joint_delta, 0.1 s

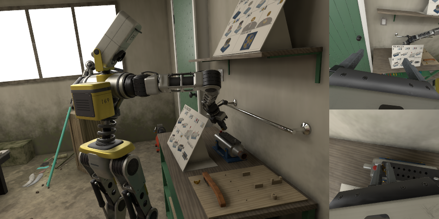R joints 96 73 -124 101 -131 48 78, 483 -452 146, 48 -25 -84, -46 -89 0, 13. L joints 35 52 19 117 -73 85 -23, 403 257 519, 51 -80 -30, -86 -49 -14, 110. Torso joints 469. Base. Camera -710 -820 552, 82 53 -21, 53 -84 -9

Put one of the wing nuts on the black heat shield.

R492495500495495494507487 B500500500
